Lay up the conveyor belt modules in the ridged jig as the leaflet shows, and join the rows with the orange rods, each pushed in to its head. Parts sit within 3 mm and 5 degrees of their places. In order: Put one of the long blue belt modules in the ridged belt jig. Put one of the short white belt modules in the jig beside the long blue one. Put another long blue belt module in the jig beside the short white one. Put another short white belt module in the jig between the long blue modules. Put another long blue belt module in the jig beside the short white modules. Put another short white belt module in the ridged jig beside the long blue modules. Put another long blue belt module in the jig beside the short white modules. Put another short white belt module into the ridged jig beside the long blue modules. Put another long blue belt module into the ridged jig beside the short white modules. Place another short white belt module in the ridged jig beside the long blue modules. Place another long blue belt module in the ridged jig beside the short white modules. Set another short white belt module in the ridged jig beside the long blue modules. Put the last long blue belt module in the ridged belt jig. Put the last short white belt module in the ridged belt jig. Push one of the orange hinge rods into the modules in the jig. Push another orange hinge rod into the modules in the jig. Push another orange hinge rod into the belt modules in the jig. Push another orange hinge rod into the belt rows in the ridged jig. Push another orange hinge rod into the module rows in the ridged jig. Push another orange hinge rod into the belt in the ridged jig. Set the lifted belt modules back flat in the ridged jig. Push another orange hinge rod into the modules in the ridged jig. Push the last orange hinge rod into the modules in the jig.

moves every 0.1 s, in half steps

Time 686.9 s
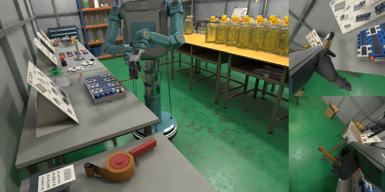C526 R473620568497600498537499407000t518536606i519554607m506543569e420578648 L479592520500600500543500590072t516512623i515395624m507457574e547563582

Rt500502499i500498500m500501499
hold
hold
hold
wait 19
Rt501503499i501497499
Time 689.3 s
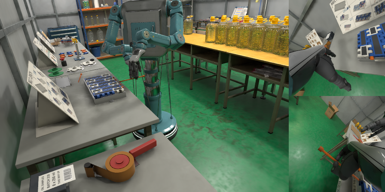C526 R474620568497600498537499407000t518536606i519554608m506544568e421578648 L479592520500600500543500590072t516512623i515395624m507457574e547563582

hold
hold
hold
hold
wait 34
Rt500502500i500497498
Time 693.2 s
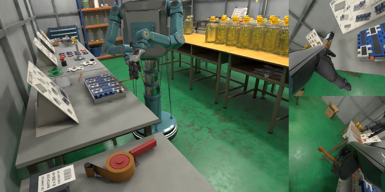C526 R474620568497600498537499407000t518536606i519553609m506544568e421578648 L479592520500600500543500590072t516512623i515395624m507457574e547563582

hold
hold
hold
hold
hold
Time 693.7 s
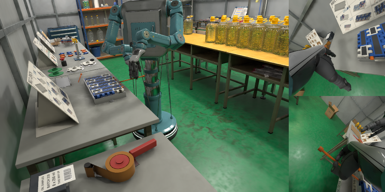C526 R474620568497600498537499407000t518536607i519553608m506544568e421578648 L479592520500600500543500590072t516512623i515395624m507457574e547563582

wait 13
R497500499
R495500498501500502500
R492502497
R492502497
R492502497499502503500
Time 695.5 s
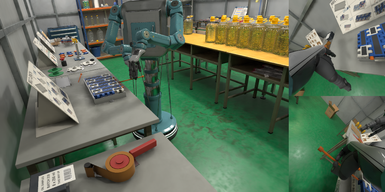C526 R472620568496600499537500407000t518536607i519553608m506544568e420578648 L479592519500600500543500590072t516512623i515395624m507457574e547563582

R492500497
R493500499
R491500495
R491500495
R489500496t501503498
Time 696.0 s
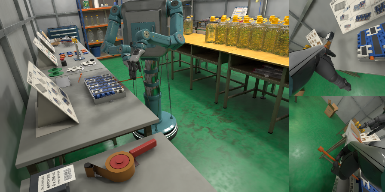C526 R470620567495600498536500407000t518536607i519553608m506544568e419578648 L479592519500600500543500590072t516512623i515395624m507457574e547563582

R489500496
R489500494
R489500494
R489500496
R492500497
